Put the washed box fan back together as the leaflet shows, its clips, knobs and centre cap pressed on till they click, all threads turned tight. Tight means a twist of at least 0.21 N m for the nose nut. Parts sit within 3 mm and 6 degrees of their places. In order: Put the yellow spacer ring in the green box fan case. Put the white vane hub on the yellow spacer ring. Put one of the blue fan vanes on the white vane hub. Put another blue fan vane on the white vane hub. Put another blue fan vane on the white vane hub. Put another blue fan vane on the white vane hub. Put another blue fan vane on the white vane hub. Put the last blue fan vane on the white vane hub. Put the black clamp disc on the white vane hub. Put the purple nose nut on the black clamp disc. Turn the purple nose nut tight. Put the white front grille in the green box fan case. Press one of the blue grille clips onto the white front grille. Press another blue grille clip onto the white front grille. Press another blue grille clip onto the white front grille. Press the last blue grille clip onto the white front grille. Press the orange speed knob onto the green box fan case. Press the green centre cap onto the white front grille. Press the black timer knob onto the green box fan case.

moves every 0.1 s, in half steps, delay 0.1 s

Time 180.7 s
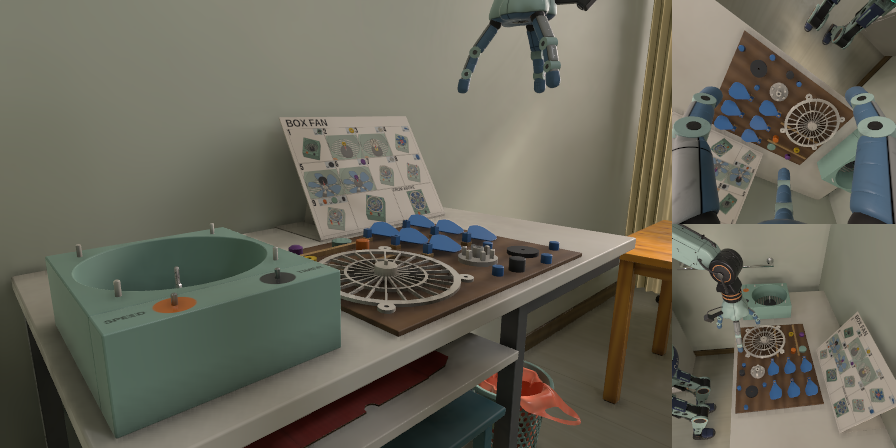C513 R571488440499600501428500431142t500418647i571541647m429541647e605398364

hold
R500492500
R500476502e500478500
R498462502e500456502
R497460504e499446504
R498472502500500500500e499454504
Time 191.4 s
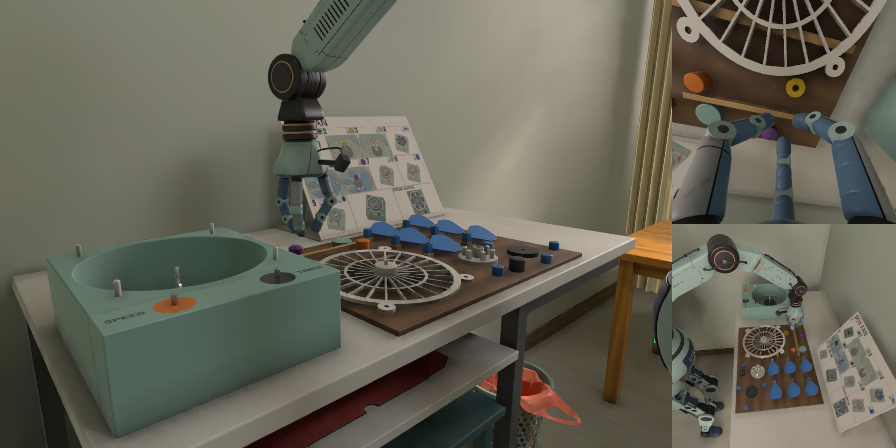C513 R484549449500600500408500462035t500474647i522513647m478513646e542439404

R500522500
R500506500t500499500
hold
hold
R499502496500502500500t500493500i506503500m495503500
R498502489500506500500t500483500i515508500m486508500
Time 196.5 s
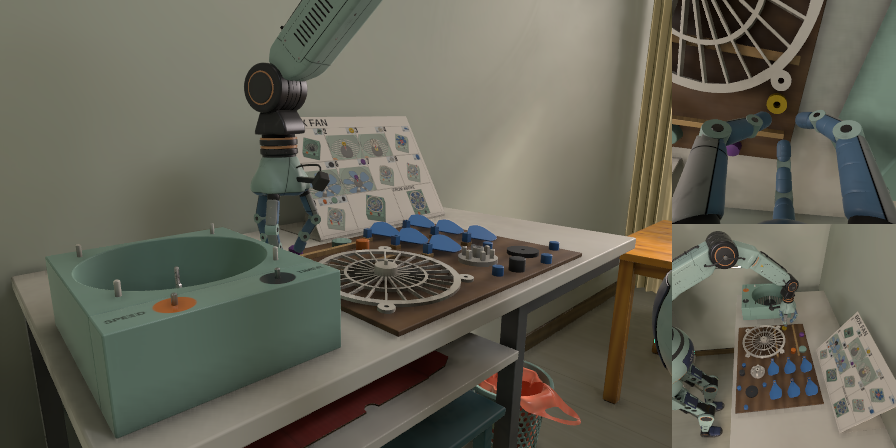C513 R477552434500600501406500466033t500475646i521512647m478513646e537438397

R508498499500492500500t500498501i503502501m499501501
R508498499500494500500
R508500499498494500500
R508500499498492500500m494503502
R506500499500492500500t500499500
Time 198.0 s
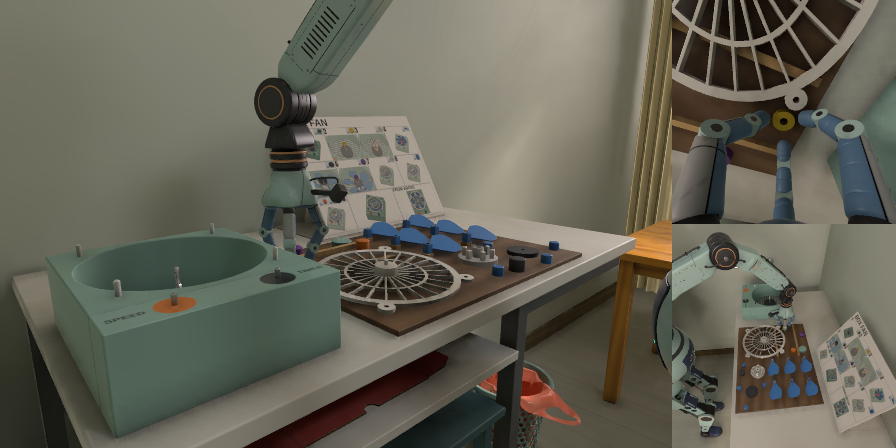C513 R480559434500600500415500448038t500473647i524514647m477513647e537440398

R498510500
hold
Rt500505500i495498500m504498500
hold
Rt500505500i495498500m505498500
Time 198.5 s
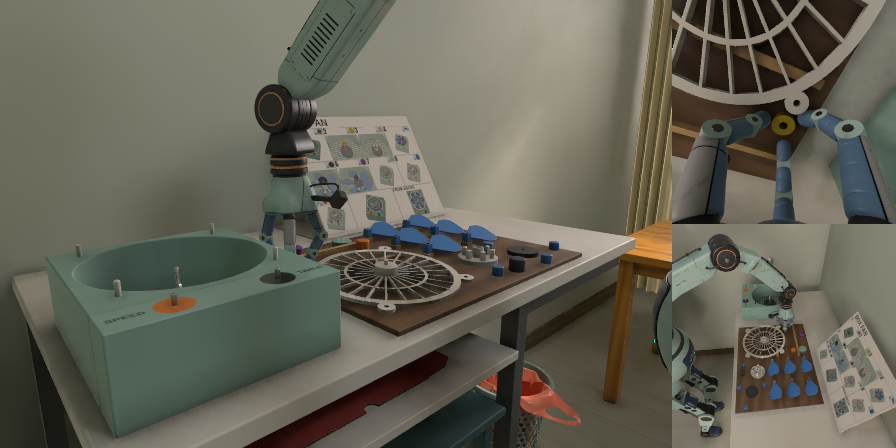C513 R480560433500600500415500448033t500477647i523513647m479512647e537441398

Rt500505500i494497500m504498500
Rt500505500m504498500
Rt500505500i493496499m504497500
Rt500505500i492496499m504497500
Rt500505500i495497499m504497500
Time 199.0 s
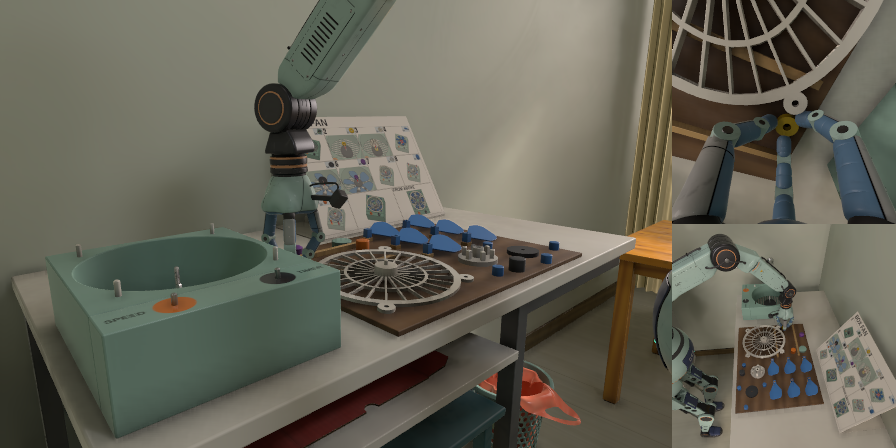C513 R480559433500600500415500448022t500484647i520511648m484509647e537441398

Rt500503498i494497497m504498498
Ri492496496m505498497
R500502502m504498497
R500494502i493496497
R500482502
R500474500
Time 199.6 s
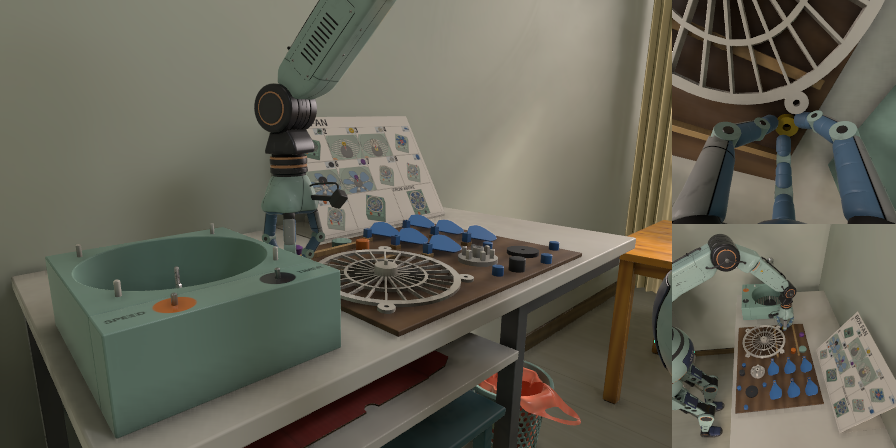C513 R480559434500600500415500448021t500483646i519511647m484508646e537439398

R502474498
R502472500
R500472502
R500484500
hold
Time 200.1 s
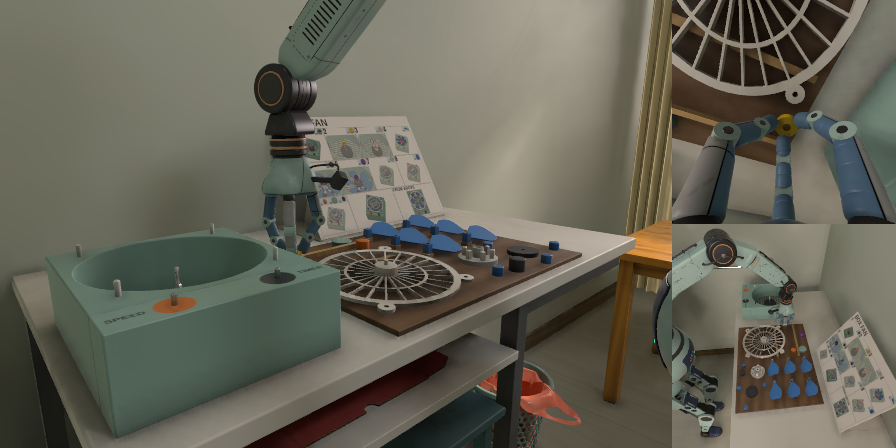C513 R480551434500600500415500448021t500483646i519511647m484508646e539435397

hold
hold
R498480500
R498460498
R494450489
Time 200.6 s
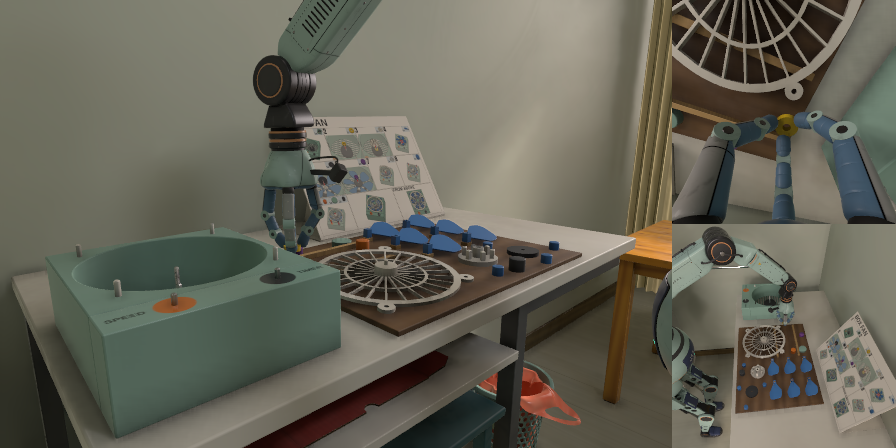C513 R480547433500600500415500448021t500483646i519511647m484508646e540432396

R486448477
R471438456
R458434438
R447448420502500498500
R440470411
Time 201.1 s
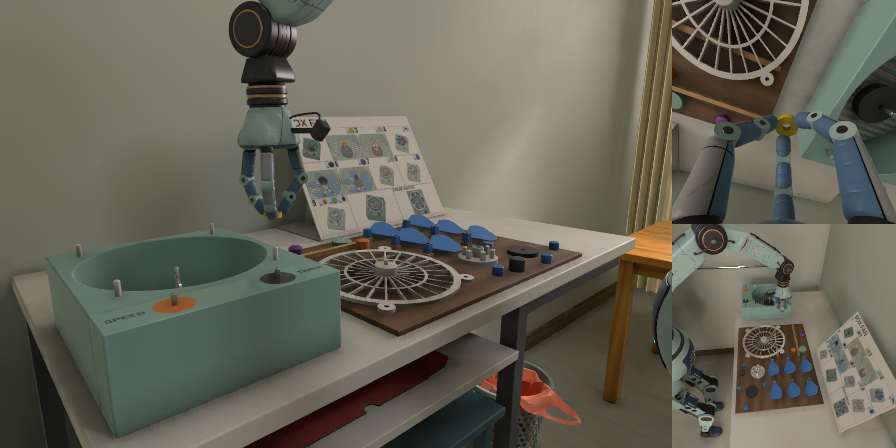C513 R471531420500600501415501448021t500483646i519511647m484508646e539425386

R437484406i495496498m505500499
R435494406502500500500
R435498404
R439498406
R450508424
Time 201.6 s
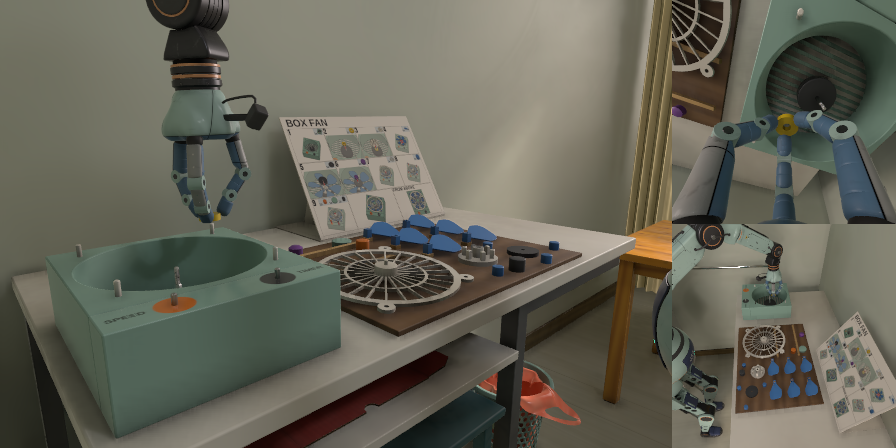C513 R454529393501600503415502448022t500483646i520510647m485509647e530430373

R463520445i494497498m504498498
R479534470
R495538493
R500526500
hold
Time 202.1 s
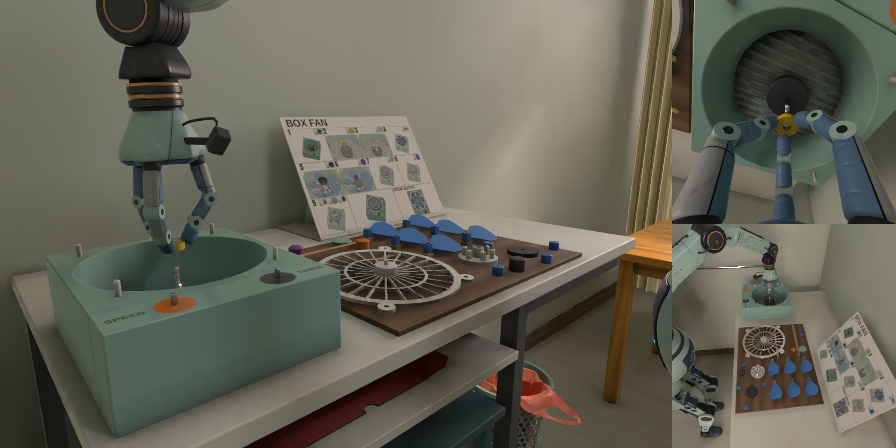C513 R449536386501600502415502448021t500483646i520510647m485509646e526436370

hold
R500498500502500500500
hold
R500500500
R502502500
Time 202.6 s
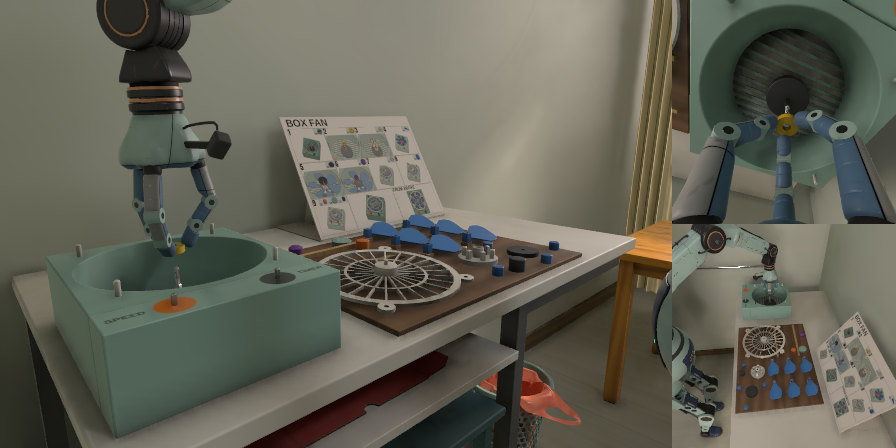C513 R449536386501600503415502448021t500483646i520510647m485509646e526436370

R504512499498500502500
R505522497495500503500
R502522498
R500518498
R500514498
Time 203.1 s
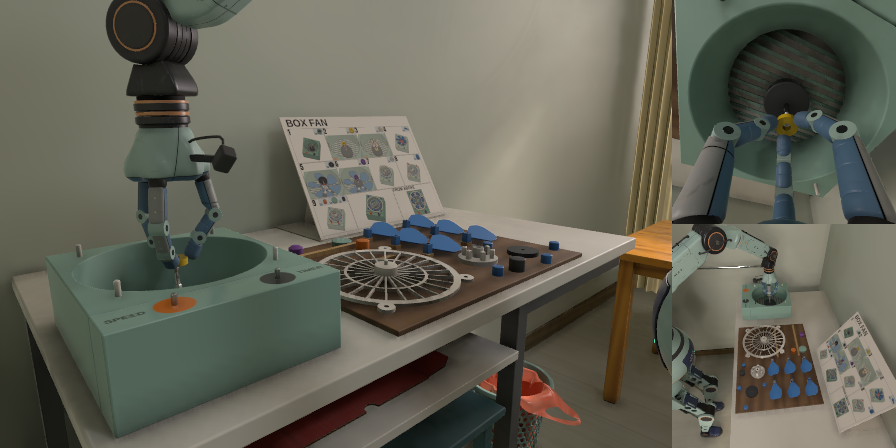C513 R449541385499600501415500448021t500483646i520510647m485509646e526437370

R500514500
R500516500
R500520500
R500522500
R500520500
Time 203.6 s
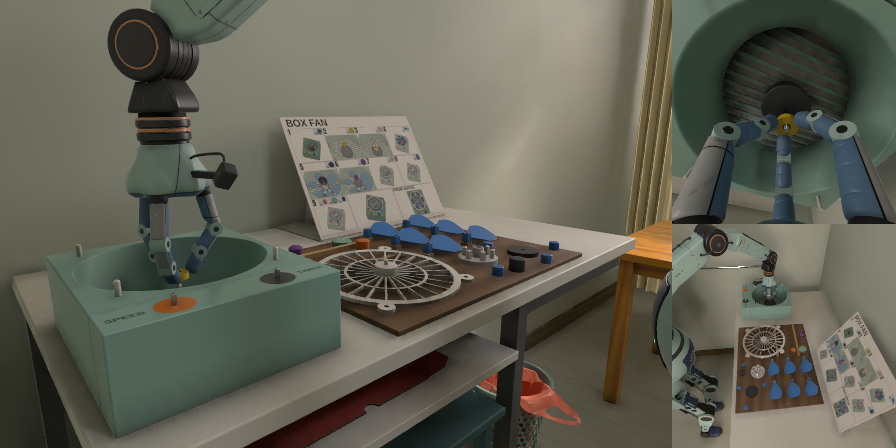C513 R450546385499600501415500448021t500483646i520510647m485509646e525440371

R500512500
hold
hold
R500508500
R500518500i493498498m504497498
R500522500
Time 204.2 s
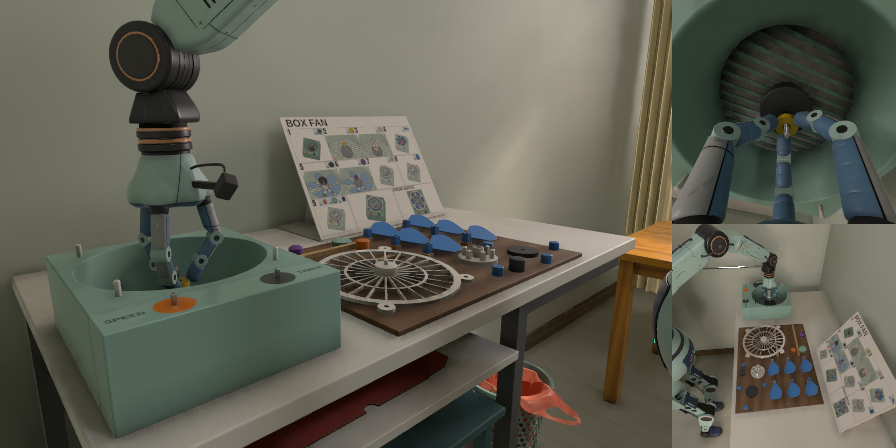C513 R450548385499600501415500448021t500483646i520511647m485509646e524442371

R500522500
R500520500
R500518500
R500512500
Ri495496498m505499498
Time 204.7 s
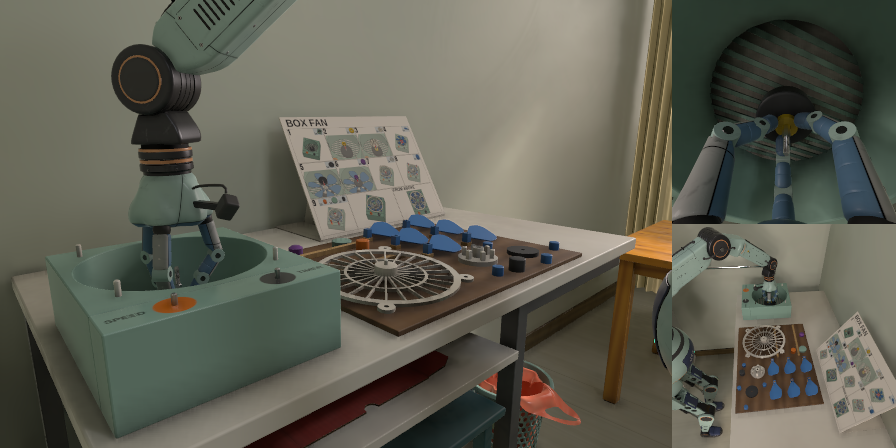C513 R450554385499600501415500448021t500483646i519511647m484508646e523445371

hold
hold
Rt500502499i497498499m502499499
Rt500501500i500501500m500499500
Rt500498500i502502500m498501500
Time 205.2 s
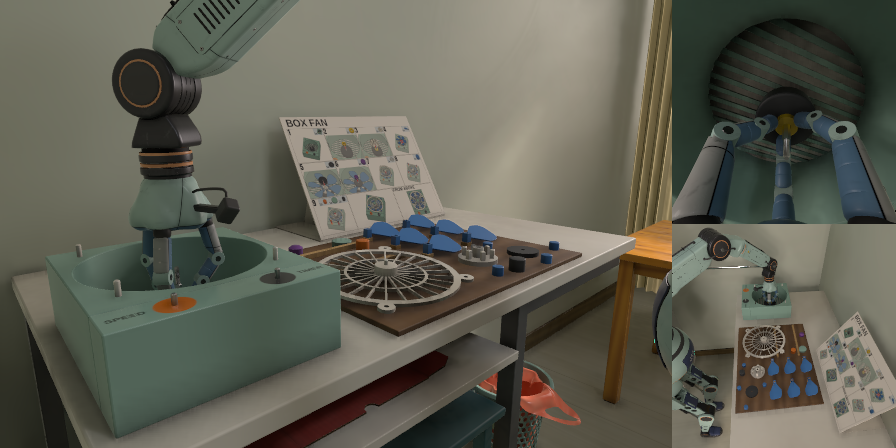C513 R450554385499600501415500448022t500483646i519511648m484508647e523445371

Rt500496500i503502500m496502500
Rt500489500i508504500m491506500
Rt500491500i506503499m493505500
hold
Ri500500499
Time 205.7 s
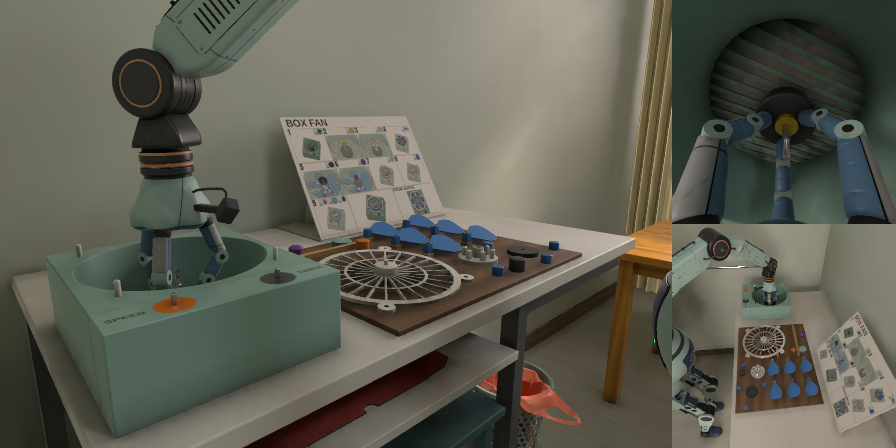C513 R450554385499600501415500448040t500473647i526515647m476513647e523445371

Ri498499500
hold
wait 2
R500472500
R500442500
R502412500
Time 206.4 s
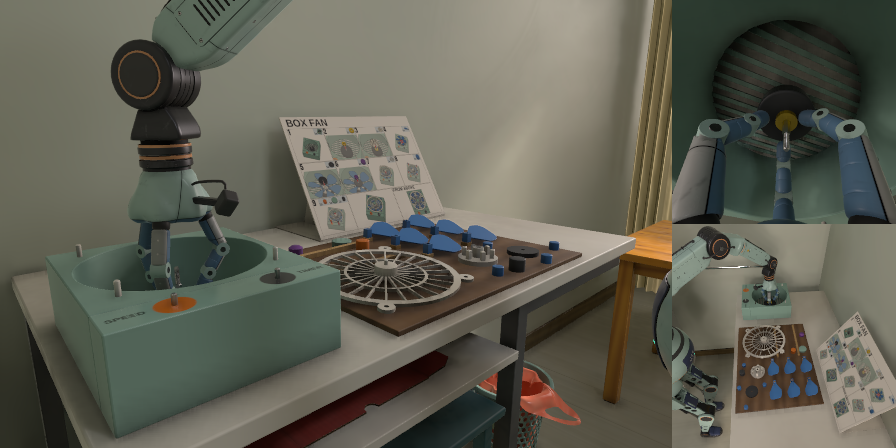C513 R449548385499600501415500448040t500472646i524514647m475514647e524441371

R506396503t500494500i505503500m495503500
R533410518t500489500i509505500m491506500
R567444534
R589472548i505503500
R602494556
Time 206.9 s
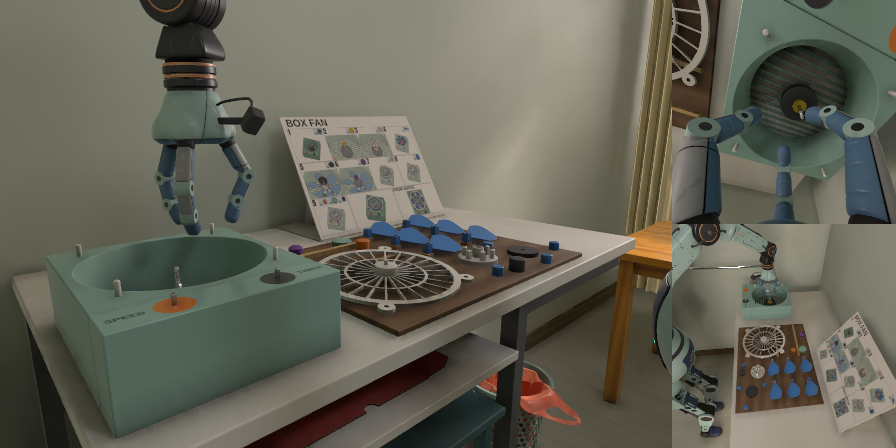C513 R462529392498600501415499448060t500462647i533519647m467519647e536422373

R610504559498498498500
R610506559
R608508557
R608510557
R606514557
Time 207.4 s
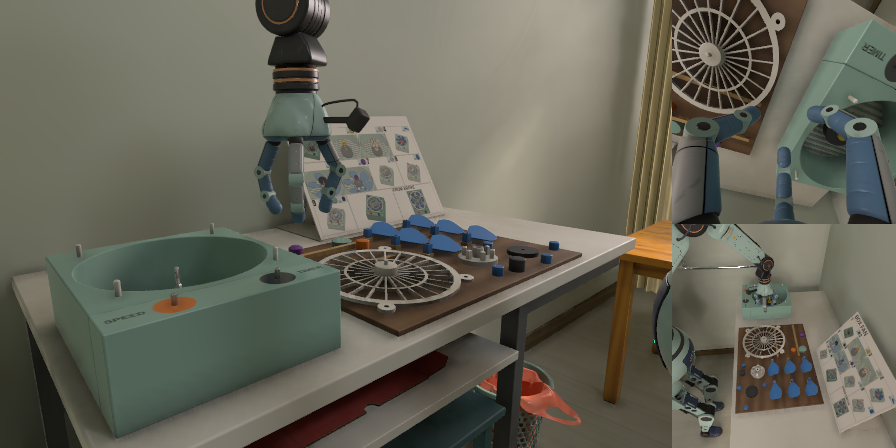C513 R492530408499600501415499447061t500461647i533519647m467519647e551409381

R608516557500498498500
R606516557
R606518557
R608520557
R604518556500500498500
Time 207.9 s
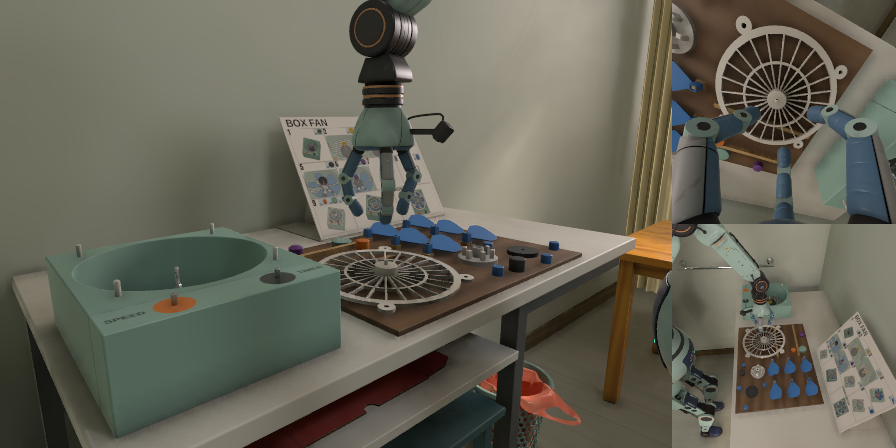C513 R521535424499600501416499446061t500461646i533519647m467519647e564404389

R606518557
R606518557498498498500
R606518557
R604518556
R591522550
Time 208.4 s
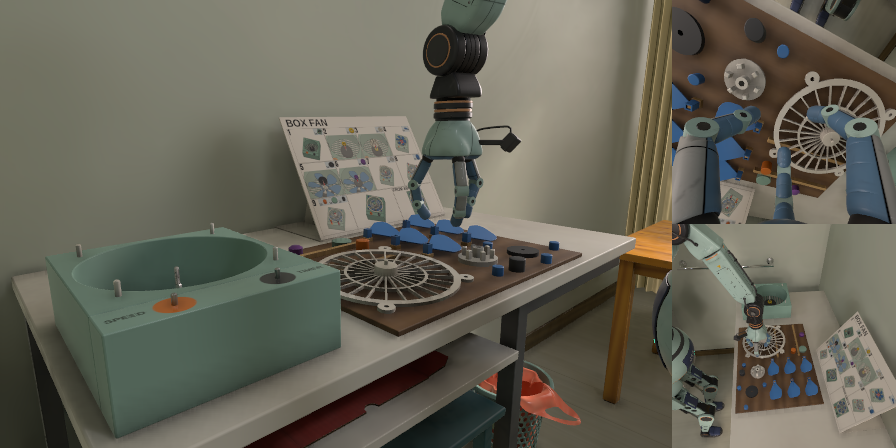C513 R551540440499600499416499446061t500461646i533519647m467519647e576405400

R574526541
R543534524
R517540509
R502526502
hold
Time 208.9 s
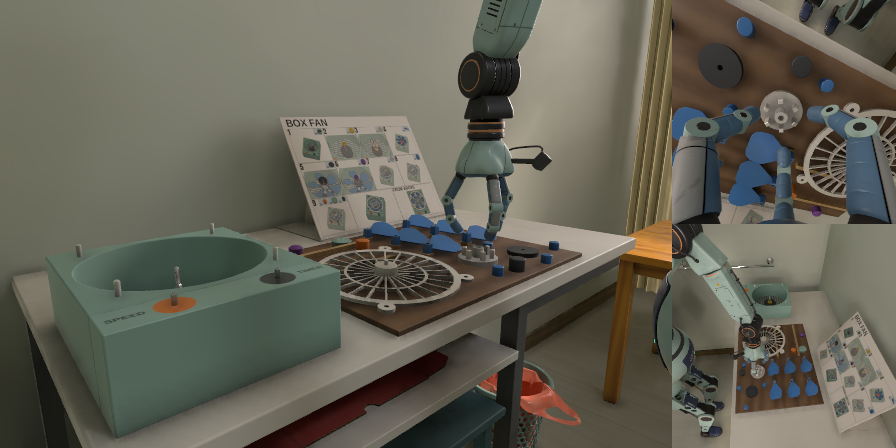C513 R562549446500600500416500446061t500461646i533519647m467519647e578410408

hold
hold
R500516502
R499530506
R499532506
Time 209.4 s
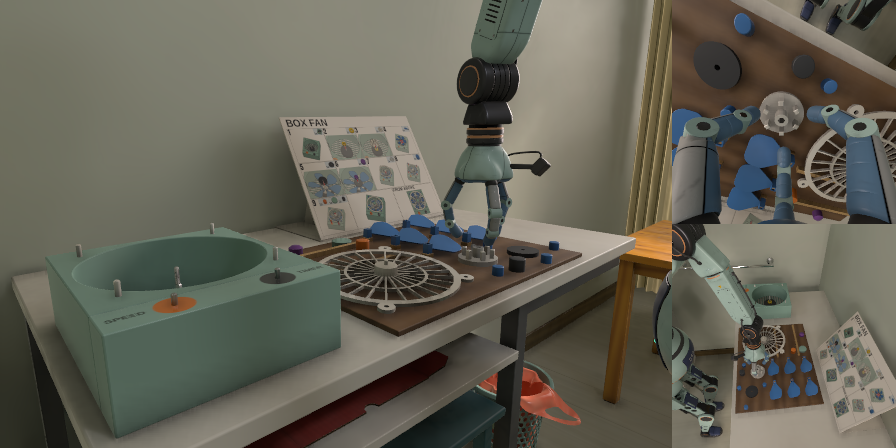C513 R561552447500600500416500446061t500461646i533519647m467519647e577412410

R501528504
R502524502
R500518502
R498510500
hold
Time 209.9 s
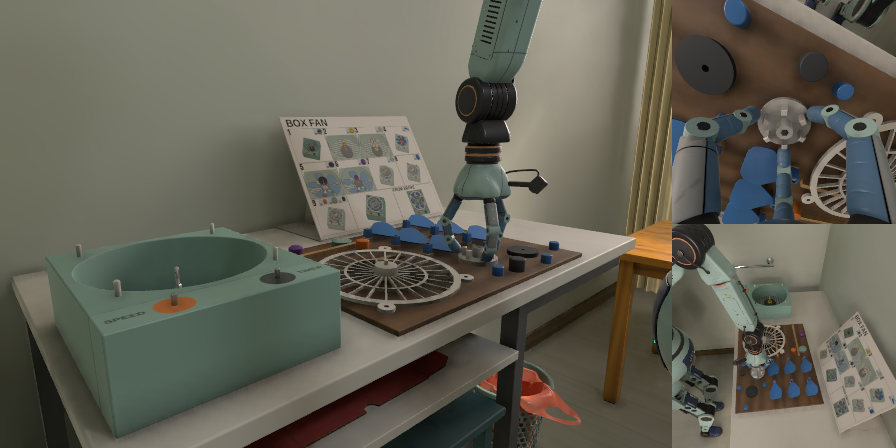C513 R561558448500600500416500446061t500461646i533519647m467519647e576416413

hold
Rt500505500i495497500m504497500
hold
Rt500505500i495497500m505497500
Rt500505500i495497500m505498500
Rt500502500i496498499m504498499
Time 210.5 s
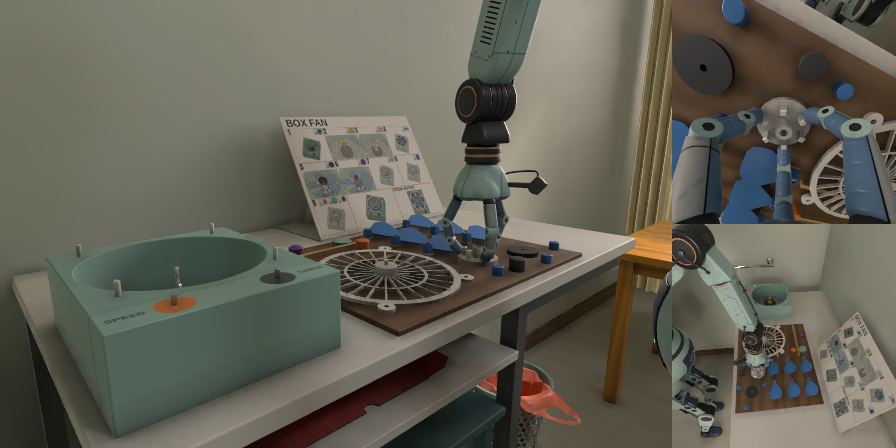C513 R561558447500600500416500446052t500466647i529517647m470517647e576416413

Rt500505498i492495497m508496497
R500498500t500508497i489494496m510494496
R500490500
R500482500
R500476500t500507498
R500474500
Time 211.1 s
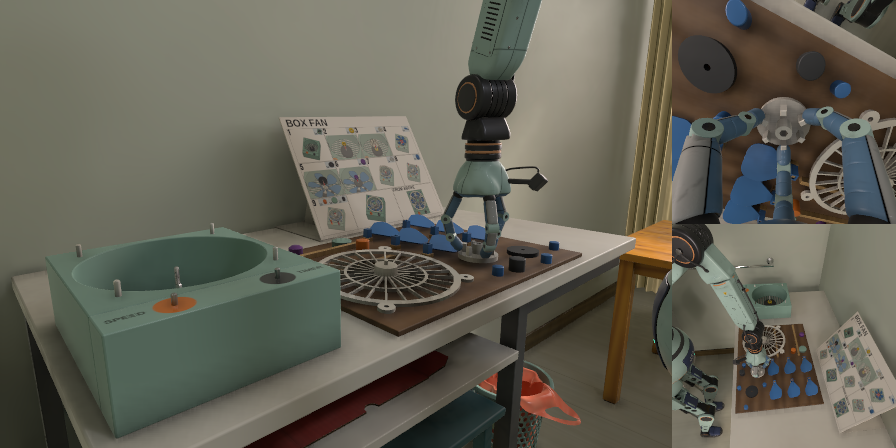C513 R561555447500600500416500446050t500467646i528516647m471517646e577414411

R500472500
R502474500
R500482500
R500494500
hold
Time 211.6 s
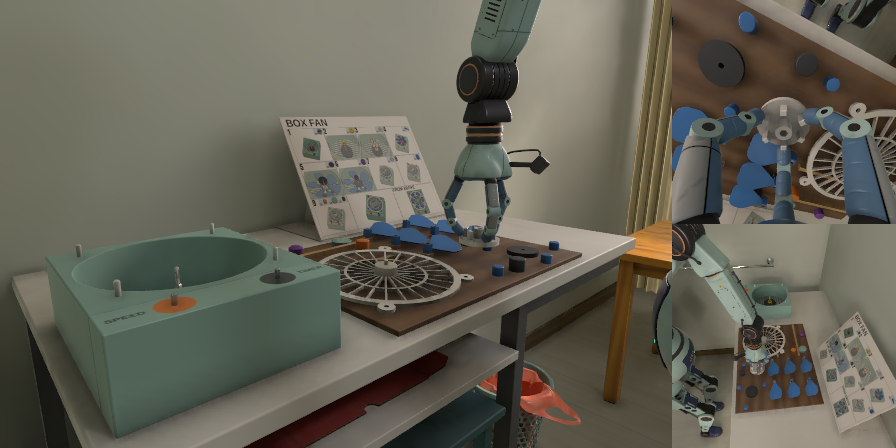C513 R561549447500600500416500446050t500467646i528516647m471516646e578410408

hold
R500480500
R494462497
R478460486
R456468474
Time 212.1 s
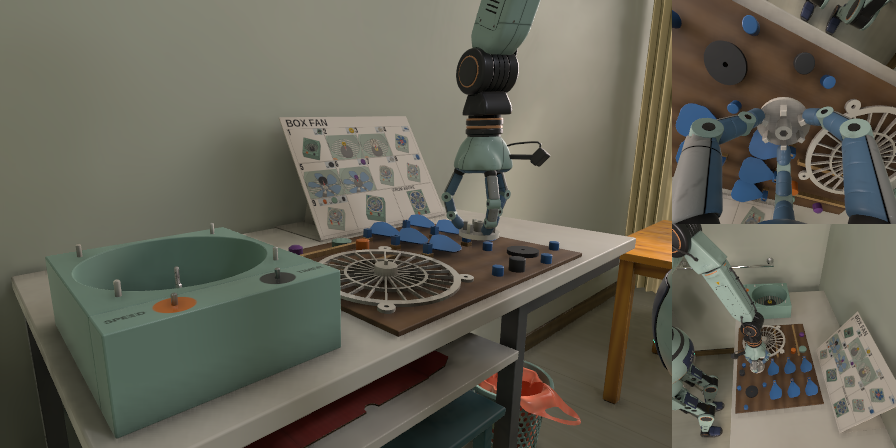C513 R560544447500600500416500446050t500467646i528516647m471516646e579406404

R428474461500498500500
R407478450500496500500
R400480444
R398480444498498500500
R396480444498496502500
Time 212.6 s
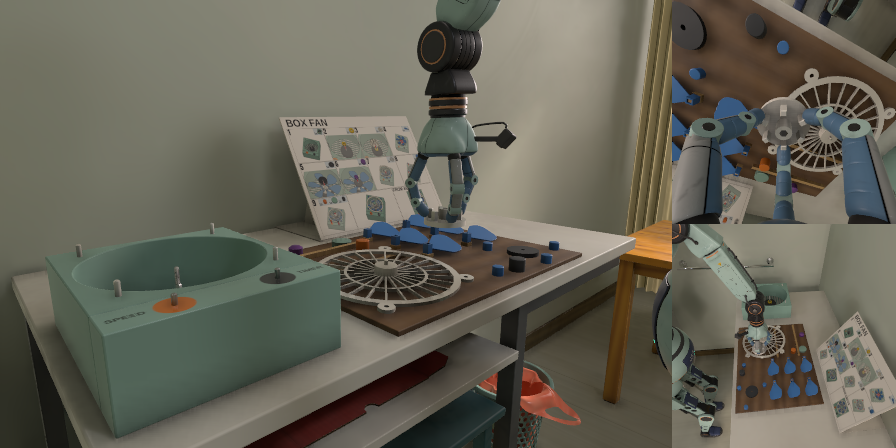C513 R538537434501600500417501444050t500467646i528516647m471516646e569404393

R398480444
R398480444500496502500
R396480444
R398482444
R398482444498496502500
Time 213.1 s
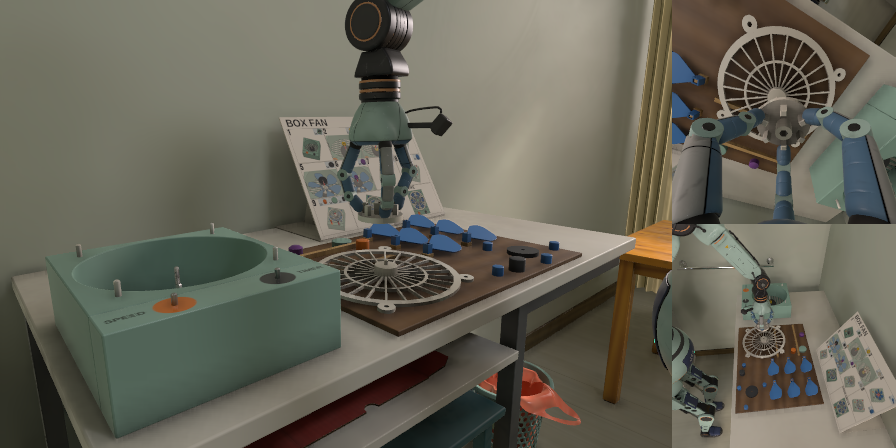C513 R510531418500600500419500442050t500467646i528516647m471516646e558406385

R396482444
R396484444500496502500
R396488444
R398490444500498502500
R398494444498496500500
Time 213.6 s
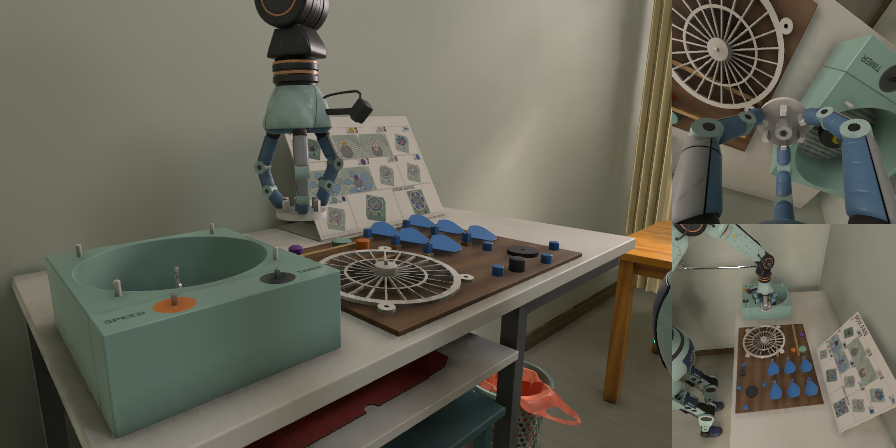C513 R481527402500600500421500439050t500467646i528516647m471516646e545413377

R396496442
R396496444500498502500
R402500447
R428516459500498502500
R452532473
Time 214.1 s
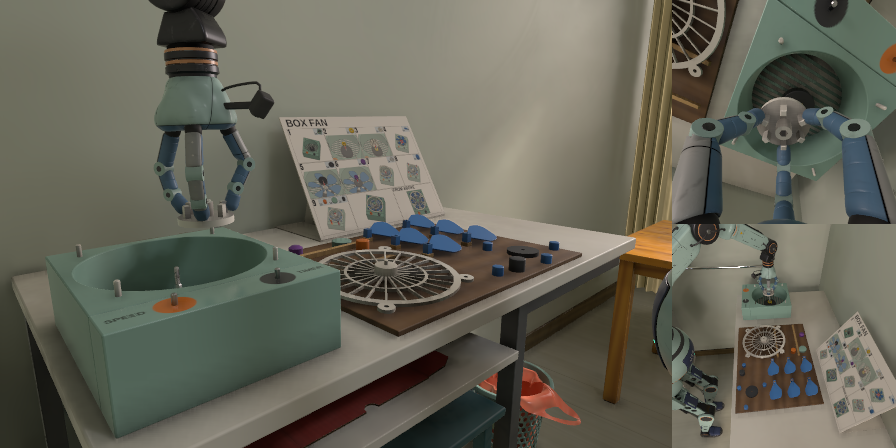C513 R454527387501600499422500437050t500467646i528516647m471516646e530429370

R476540488500498502500
R494540497
R500526500
Ri491493496
R500500500500500502500
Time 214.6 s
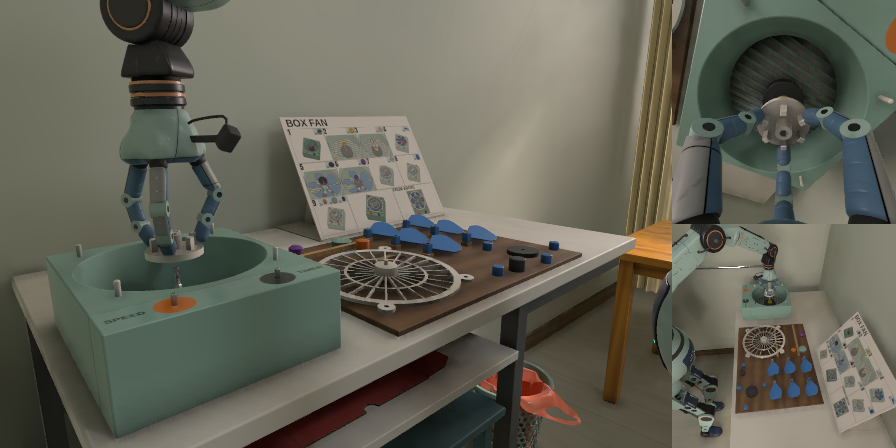C513 R449535384500600499423500437050t500467646i528516647m471516646e527435370

hold
hold
R502510500
R502518500502502498500
R500518502i490495497m508495498
